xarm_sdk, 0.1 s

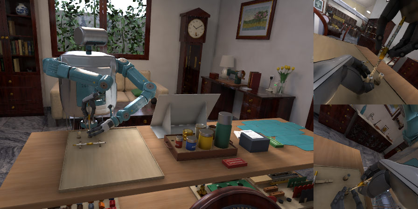R 455 -74 968, -1 0 -100, -78 -62 0, 19, tips 15 30 124, 24 64 125, 6 64 125. L 456 -71 864, -31 -85 -42, -94 34 0, 23, tips 15 -28 124, 24 -66 125, 7 -66 125. Base. Camera 1665 -282 1391, -85 44 -28, 45 89 6
right.set_servo_cartesian([455.1, -73.8, 968.5, 179.8, 0.3, -51.5])
right.set_gripper_position(167)
right.move_thumb(15.2, 30.0, 124.5)
right.move_index(23.8, 64.1, 125.2)
right.move_middle(6.1, 63.6, 125.2)
left.set_servo_cartesian([456.1, -70.6, 864.3, 179.9, -65.3, -109.9])
left.set_gripper_position(204)
left.move_thumb(15.2, -27.8, 124.3)
left.move_index(24.0, -65.5, 125.4)
left.move_middle(6.7, -66.1, 125.4)
base.move(0.0, 0.0, 0.0)

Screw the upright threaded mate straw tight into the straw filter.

right.set_servo_cartesian([455.2, -73.9, 968.6, 179.8, 0.3, -51.0])
right.set_gripper_position(166)
right.move_thumb(15.0, 29.6, 124.6)
right.move_index(23.4, 64.1, 125.2)
right.move_middle(6.1, 63.2, 124.8)
left.set_servo_cartesian([456.2, -70.6, 864.3, 179.9, -65.4, -109.9])
left.set_gripper_position(205)
left.move_thumb(15.1, -27.9, 124.3)
left.move_index(24.0, -65.4, 125.5)
left.move_middle(6.8, -66.0, 125.4)
base.move(0.1, 0.2, 0.0)
